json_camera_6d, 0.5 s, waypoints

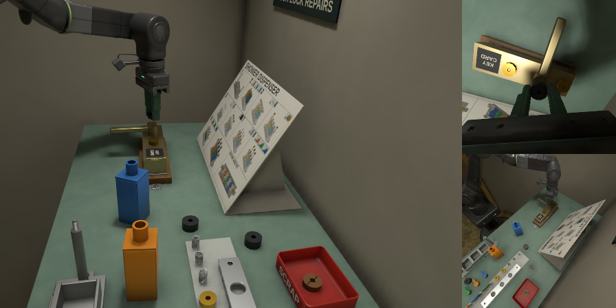R -217 -112 997, -7 89 44, -60 -40 70, 27. Camera 498, 8 -89 -45
{"arm": {"position": [-0.217, -0.112, 0.997], "rotation": [-0.798, 0.215, -0.563, -0.598, -0.396, 0.697], "gripper": 0.027}}

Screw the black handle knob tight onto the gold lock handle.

{"arm": {"position": [-0.219, -0.108, 0.999], "rotation": [-0.776, 0.229, -0.588, -0.626, -0.389, 0.676], "gripper": 0.000}}
